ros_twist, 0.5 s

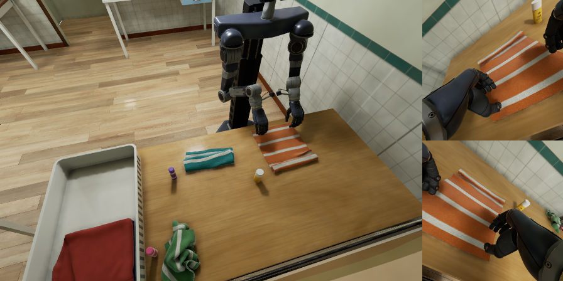R 418 -105 865, 7 9 -99, 100 1 7, 36, tips 15 21 124, 21 72 125, 4 72 125, -12 73 122, -27 75 109. L 415 81 864, 8 -9 -99, -100 -1 -8, 35, tips 15 -22 125, 21 -72 126, 4 -72 125, -12 -73 122, -28 -75 109. Base. Camera 1042 -576 1733, -58 15 -80, 26 97 -1

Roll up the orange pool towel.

right_twist: {linear: {x: -0.001, y: 0.004, z: -0.018}, angular: {x: 0.00, y: 0.00, z: 0.01}}
right_gripper: {position: 0.036}
right_thumb: {thumb_x: 0.000, thumb_y: 0.000, thumb_z: 0.000}
right_index: {index_x: 0.000, index_y: 0.000, index_z: 0.000}
right_middle: {middle_x: 0.000, middle_y: 0.000, middle_z: 0.000}
right_ring: {ring_x: 0.000, ring_y: 0.000, ring_z: 0.000}
right_little: {little_x: 0.000, little_y: 0.000, little_z: 0.000}
left_twist: {linear: {x: -0.001, y: 0.004, z: -0.018}, angular: {x: 0.00, y: 0.01, z: 0.00}}
left_gripper: {position: 0.035}
left_thumb: {thumb_x: 0.000, thumb_y: 0.000, thumb_z: 0.000}
left_index: {index_x: 0.000, index_y: 0.000, index_z: 0.000}
left_middle: {middle_x: 0.000, middle_y: 0.000, middle_z: 0.000}
left_ring: {ring_x: 0.000, ring_y: 0.000, ring_z: 0.000}
left_little: {little_x: 0.000, little_y: 0.000, little_z: 0.000}
cmd_vel: {linear: {x: 0.000, y: 0.000}, angular: {z: 0.000}}
